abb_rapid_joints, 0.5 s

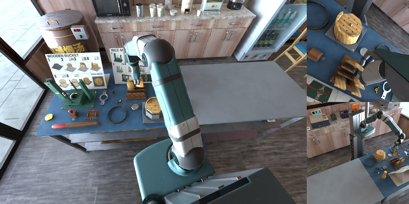R joints -6 42 80 58 -148, 657 30 217, 55 -26 -80, -71 35 -61, 4, tips 20 59 115, 23 76 98, 4 79 103. Torso joints 654. Base. Head -19 56. Camera 8 149 835, 53 -19 -83, -33 -94 0
MoveAbsJ [-5.9,41.7,80.0,57.9,-148.2], vmax, fine, tool0;
g_MoveTo 3.9;
Set_thumb [19.9,58.8,115.0];
Set_index [22.6,76.5,98.3];
Set_middle [4.2,78.8,102.8];
Set_torso [654.4];
Set_base [0.0,0.0,0.0];
Set_head [-19.3,55.6];

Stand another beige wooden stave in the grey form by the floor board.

MoveAbsJ [-9.8,28.5,101.8,49.7,-95.9], vmax, fine, tool0;
g_MoveTo 0.0;
Set_thumb [21.7,67.1,109.8];
Set_index [22.5,74.6,98.4];
Set_middle [4.2,77.8,102.8];
Set_head [-19.2,55.6];
